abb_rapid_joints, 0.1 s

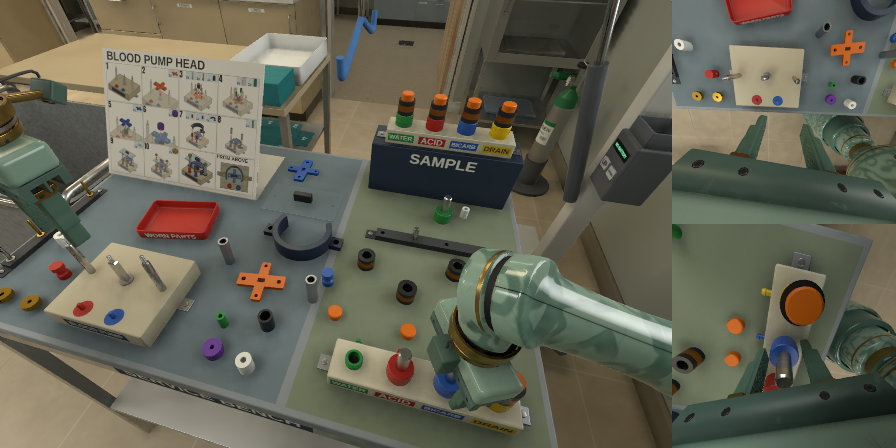R joints 55 36 -65 133 115 -140 -148, 326 -132 906, 0 1 -100, -97 -26 0, 45. L joints 102 75 -79 117 145 -130 -110, 399 366 1082, 0 0 -100, -35 -94 0, 47. Torso joints 327. Base. Head 5 45. Camera 151 7 1365, 70 6 -71, 9 -100 0
T_ROB_R: MoveAbsJ [54.5,36.5,-65.3,132.7,115.4,-139.5,-147.5], vmax, fine, tool0;
T_ROB_R: g_MoveTo 45.4;
T_ROB_L: MoveAbsJ [101.6,74.8,-78.5,116.7,145.4,-130.0,-110.2], vmax, fine, tool0;
T_ROB_L: g_MoveTo 47.0;
Set_torso [326.9];
Set_base [0.0,0.0,0.0];
Set_head [5.0,45.0];

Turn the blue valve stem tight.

T_ROB_R: MoveAbsJ [54.6,36.3,-65.6,132.8,115.5,-140.0,-149.3], vmax, fine, tool0;
Set_base [0.1,-0.1,0.0];
